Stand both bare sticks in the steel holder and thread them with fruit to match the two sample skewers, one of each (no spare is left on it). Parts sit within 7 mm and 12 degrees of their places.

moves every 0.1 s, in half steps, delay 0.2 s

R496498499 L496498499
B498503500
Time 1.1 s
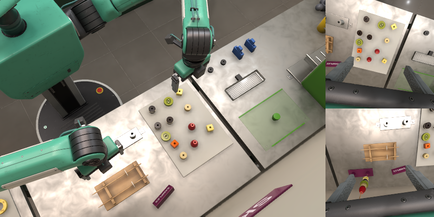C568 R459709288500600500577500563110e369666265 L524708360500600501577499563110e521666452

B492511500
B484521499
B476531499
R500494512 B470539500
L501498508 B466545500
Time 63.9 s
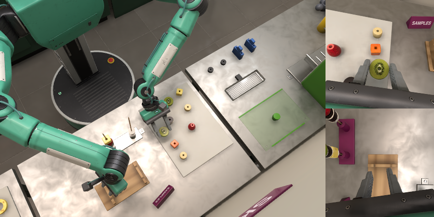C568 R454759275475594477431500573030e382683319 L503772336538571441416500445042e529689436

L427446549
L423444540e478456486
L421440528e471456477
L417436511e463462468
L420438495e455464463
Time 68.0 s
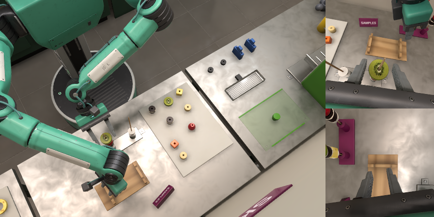C568 R454759275475594477431500573030e383683319 L451747318539571441416500445055e495676407

L491492519
L482490536
L481492556
L493498570500500500497
L523516574
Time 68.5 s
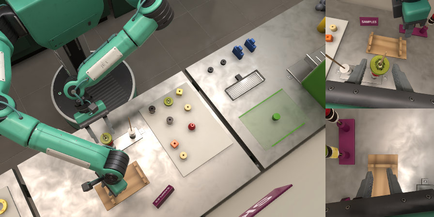C568 R454759275475594477431500573030e383683319 L448746324539571441416500445055e496674409

L551534575500500500497
L563542577
L564544579502500500497e560510546
L565542577
L565542577500500500497
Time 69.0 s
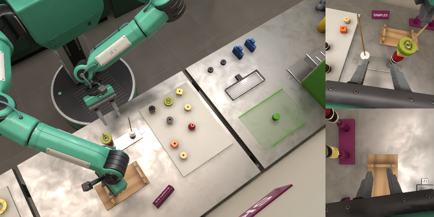C568 R454759275475594477431500573030e383683319 L460755345538571441416500445046e511675419

L565542577
L565542577500498500497
L563542575
L559540572502500498500
L546530556
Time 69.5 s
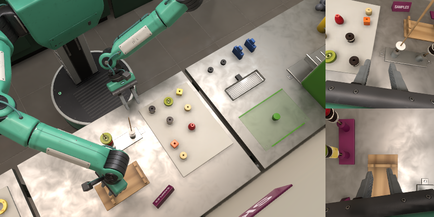C568 R454759275475594477431500573030e383683319 L476765363538571441416499445040e527680436

L530520539
L515510521
hold
hold
hold
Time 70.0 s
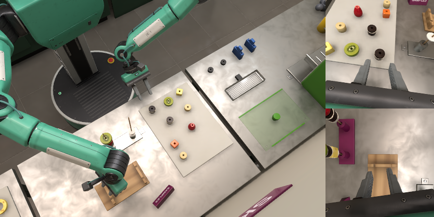C568 R454759275475594477431500573030e383683319 L485771374539571441416500445040e533683444

hold
hold
L505508493
L513520482e497510491
L521534469
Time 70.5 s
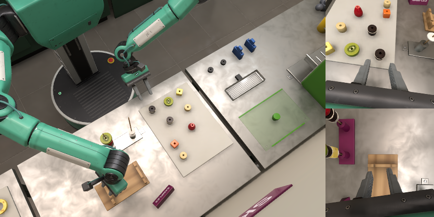C568 R454759275475594477431500573030e383683319 L485772373539571441416500445040e533684444

L524542461
L524540465
L519532473500500500497
L511522482498500500496
L506512489e508524503
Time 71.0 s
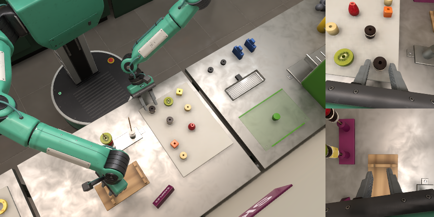C568 R454759275475594477431500573030e383683319 L492783364539571442416501445037e532690440

L503504496500500500497e509518507
hold
hold
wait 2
L500498502500500500497
hold
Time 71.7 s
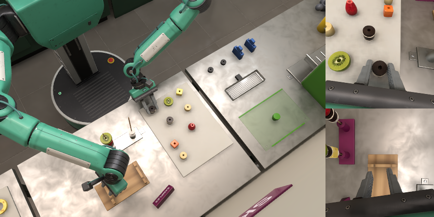C568 R454759275475594477431500573030e383683319 L492784362539571441416500445033e533693441

L500498502500500500497
hold
L500496502
L498480502
L496460499
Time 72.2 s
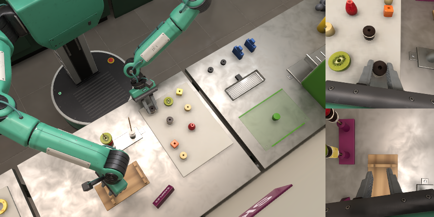C568 R454759275475594477431500573030e383683319 L493784362539571441416500445028e533693441

L487440494
L476430486
L458428471
L442432458
L435432453
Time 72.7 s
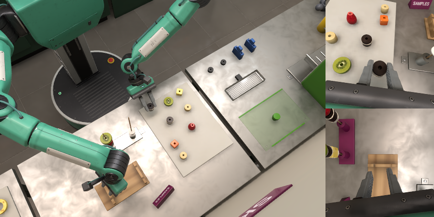C568 R454759275475594477431500573030e383683319 L488769359539571441416500445028e530683440

L433432453
L434432455498500500500e450462456
L434432455e448462457
L437430453
L435430453
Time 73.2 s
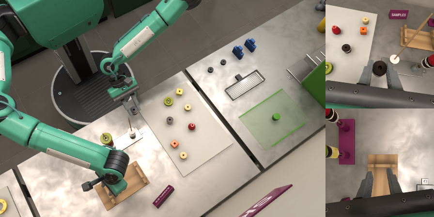C568 R454759275475594477431500573030e383683319 L472753347539571441416500445028e517672427

L434430455
L436432455
L436434457
L440436460
L452448468
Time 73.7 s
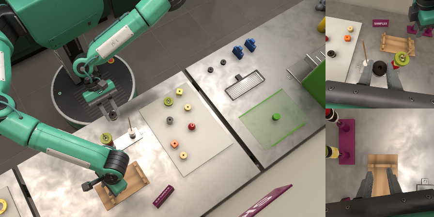C568 R454759275475594477431500573030e383683319 L454735334539571441416500445028e502664417

L469464479e470488487
L487480492
L496492499
hold
hold
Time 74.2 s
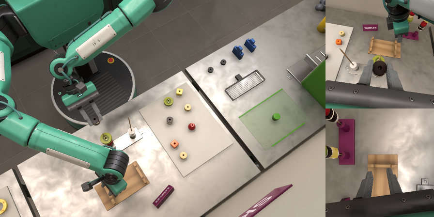C568 R454759275475594477431500573030e383683319 L445725327539571441416500445028e495661414

L512500486
L523500467
L529504456
L529508458
L518512475
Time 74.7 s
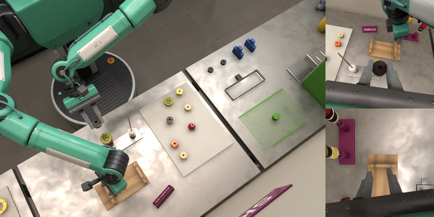C568 R454759275475594477431500573030e383683319 L448726322539571441416500445028e495664413

L505518495
L499526504
L499534504e499516492
L501550504e500524488
L499560504e502532486
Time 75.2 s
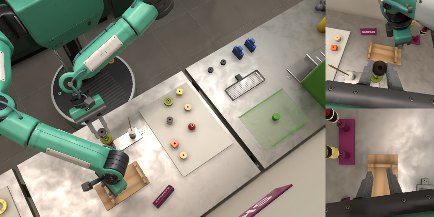C568 R454759275475594477431500573030e382683319 L451731317539571441416500445028e495668411

L501548504e502528488
L501528504
L499512504
hold
hold
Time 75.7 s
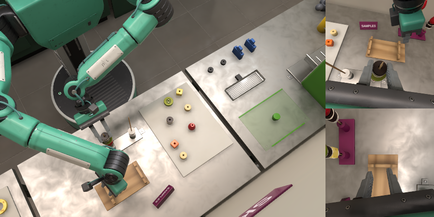C568 R454759275475594477431500573030e383683319 L451743318539571441416500445028e495673408

hold
L502498502500500500514
hold
hold
hold
L494494511
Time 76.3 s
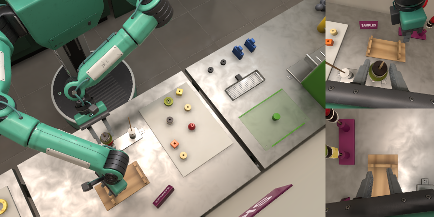C568 R454759275475594477431500573030e383683319 L451744317539571441416500445042e495673408

L486490524
L479488541
L477488555500498502500
L495496560500494500497
L525510559500490500500
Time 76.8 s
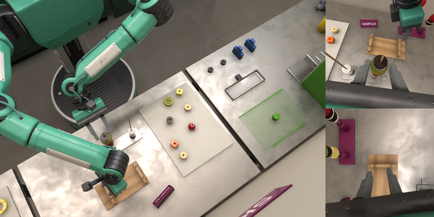C568 R454759275475594477431500573030e383683319 L448742323539571441416500445042e496670410

L551522559500486500500e536500526
L567530563500482500497e542502529
L572532568500478500500
L574532570502474500500
L575532573502472500500
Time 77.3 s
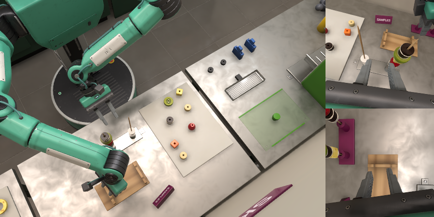C568 R454759275475594477431500573030e383683319 L458747339546570446424500435036e505670417

L575534573500472500500
L576534571500474500500
L576532571500472500500e539514537
L574532570500472500500
L574532570502472498500
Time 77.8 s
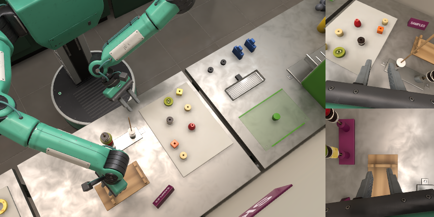C568 R454759275475594477431500573030e383683319 L481757360558571460444499417036e517674427

L574532570502472498500
L574534570500472500500
L572532572500474500500
L570532570500474500500e533518546
L559528560500476500500
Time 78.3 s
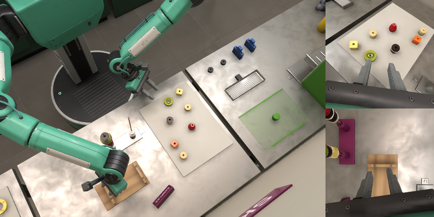C568 R454759275475594477431500573030e382683319 L501766379567571477467500406036e529679439

L544518543500482500500
L526510526500490500500
L510504512
hold
hold
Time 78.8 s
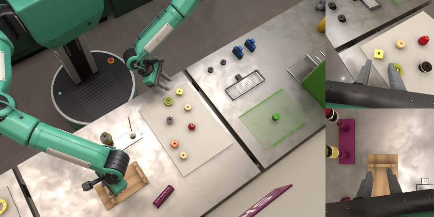C568 R454759275475594477431500573030e383683319 L512771389569571486480500402036e534682447

hold
hold
L498496500
hold
L498498500
hold
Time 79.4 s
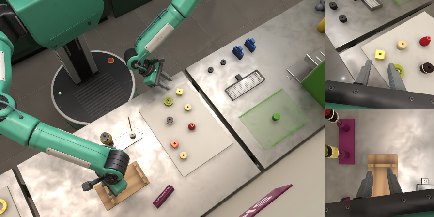C568 R454759275475594477431500573030e383683319 L512771389569571486480500402036e534682447

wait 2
L508508501
L521520497
L537534496e511530510
L546544493e519554519
L543544495e521554522
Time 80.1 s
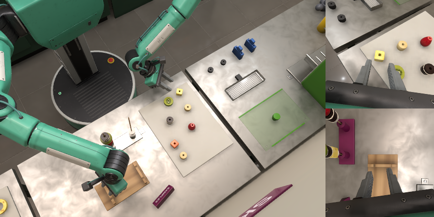C568 R454759275475594477431500573030e383683319 L515774388569571486480500402036e535685448

L535534495500500500497e516544517
L523522498500500498496e510534512
L512514500e504518503
L504504499e500504498
Le500500498
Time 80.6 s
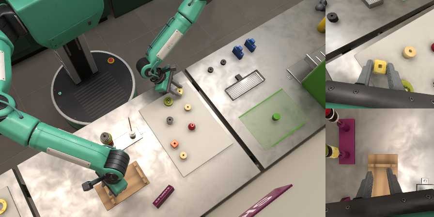C568 R454759275475594477431500573030e382683319 L525784386569571487481500402032e539695452

hold
hold
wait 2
L500498502500500500497
L500498502500500500496
hold
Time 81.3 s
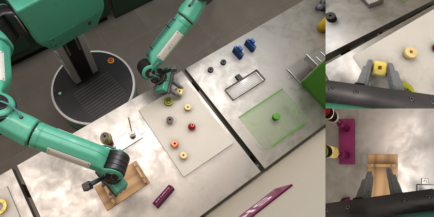C568 R454759275475594477431500573030e383683319 L525784386569571486481500402032e539695452

L498498502500500500497
hold
hold
L498488500
L498468500
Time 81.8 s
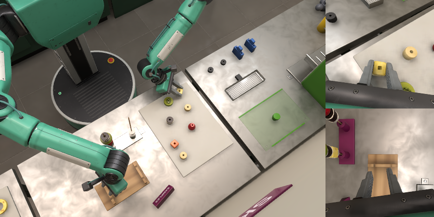C568 R454759275475594477431500573030e383683319 L525784386569571487481500402027e539695452

L487444492500506500500
L467424477500512500500
L447420461500520500500
L433428449500526500500
L424432443500528500500e472458461
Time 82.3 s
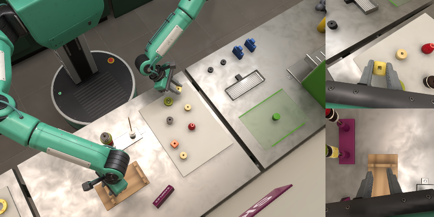C568 R454759275475594477431500573030e383683319 L518769381568571480472500404026e537686452

L422434441500528500500e468458458
L424436443500530500500e468462462
L424436443498530500500
L426436444498528500500
L424436443500530500500
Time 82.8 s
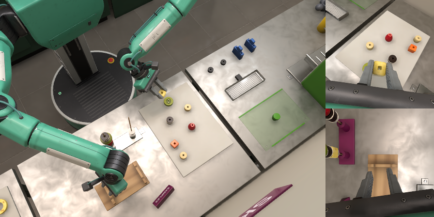C568 R454759275475594477431500573030e383683319 L498752365560571463447500415026e529675442

L422434443500530500500
L424436445500530500500
L424434445498530500500e466470474
L424436445498528502500e464470474
L433444453500524502500
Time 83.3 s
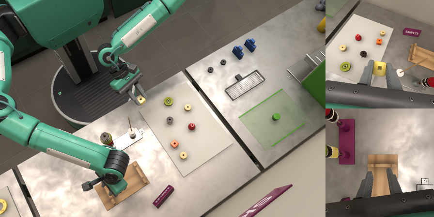C568 R454759275475594477431500573030e383683319 L479736351549571449427501431026e519666434

L451458466500520500500
L471474481498512500500
L489488494
hold
L502498502500502500500
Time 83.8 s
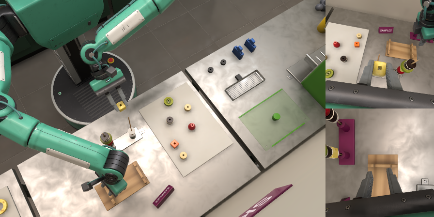C568 R454759275475594477431500573030e383683319 L465725341539571441417500445026e514662430

hold
hold
L512500490
L524500475
L534502467
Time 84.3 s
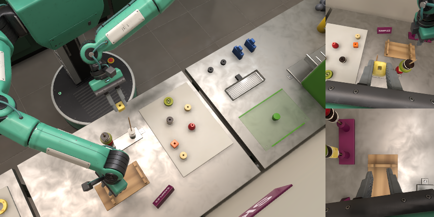C568 R454759275475594477431500573030e383683319 L466725341539571441416500446026e514663430

L534506467
L522512479
L507518495
L500522502
L500526502
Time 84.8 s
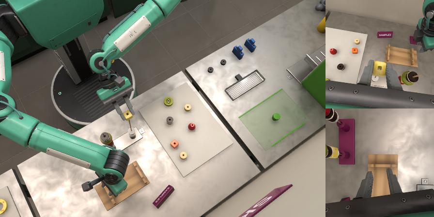C568 R454759275475594477431500573030e383683319 L473729333539571441416500445026e516667429

L500544502
L500566502e501532482
L500576502
L498580502
L498582502
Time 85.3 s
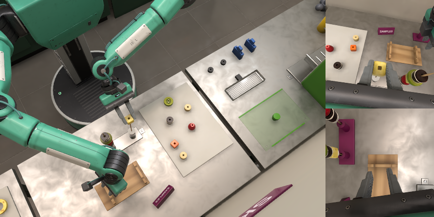C568 R454759275475594477431500573030e383683319 L473741333539571441416500445026e516673425

L500582502
L500572502
L500562502
L500544502
L499526504
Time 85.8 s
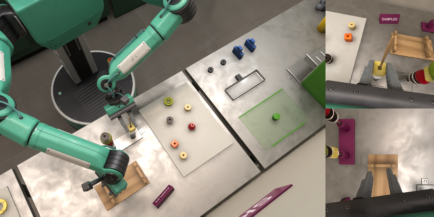C568 R454759275475594477431500573030e382683319 L472764332538571441416500445026e516686420

L501510504
hold
hold
hold
L500500502500500500512
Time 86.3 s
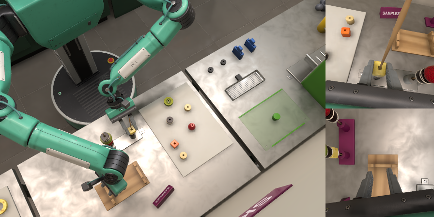C568 R454759275475594477431500573030e383683319 L472767332538571441416500445026e516689419

hold
hold
hold
L494494509
L486492524e496490499
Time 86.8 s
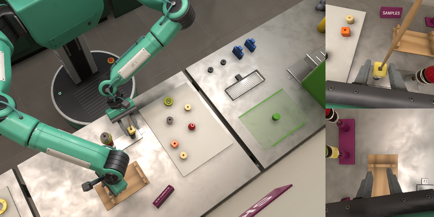C568 R454759275475594477431500573030e383683319 L472768332538571441416500445038e516689419

L480488537
L476484549
L492488547500498500503
L520498538
L549506534
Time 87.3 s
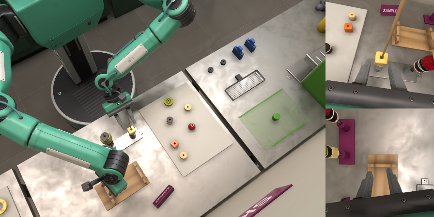C568 R454759275475594477431500573030e382683319 L468765341538571440416500445038e517686421

L573512540
L584514544
L588512546
L588512546
L584514544
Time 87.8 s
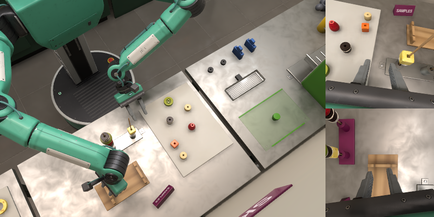C568 R454759275475594477431500573030e383683319 L485768351539571441417500445041e530686437

L571510536e530500564
L552506527
L530504517
L511502508
hold
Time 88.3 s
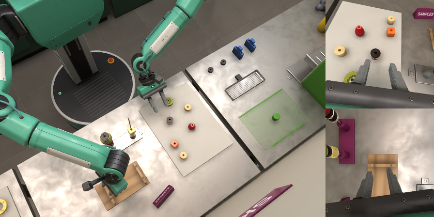C568 R454759275475594477431500573030e382683319 L504771360539571441417500445041e538687453

hold
hold
L505508495
L511520483
L519534471
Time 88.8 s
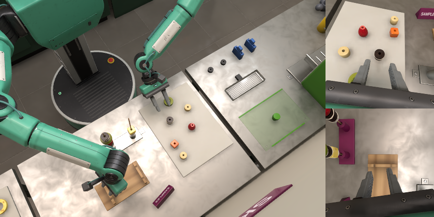C568 R454759275475594477431500573030e382683319 L505772360539571441417500445041e538688453

L526544462
L526544464
L521534473500502500497
L511520483
L506510491500500500497
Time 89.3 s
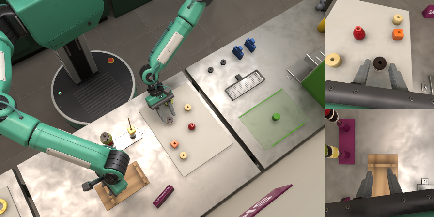C568 R454759275475594477431500573030e382683319 L512783351538571441416500445038e537695448

L503504496
hold
hold
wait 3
L498498500500500500497
L498498500500500500496
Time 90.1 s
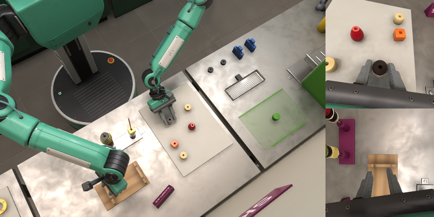C568 R454759275475594477431500573030e382683319 L512785350539571441416500445036e537696447

hold
L500498502500500500497
hold
hold
L500488502
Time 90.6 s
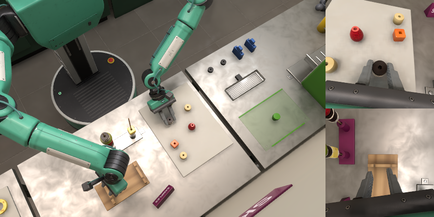C568 R454759275475594477431500573030e382683319 L512785349538571441416500445030e537696447

L498470502
L488446502
L471424502
L453414501e483444489
L437416500
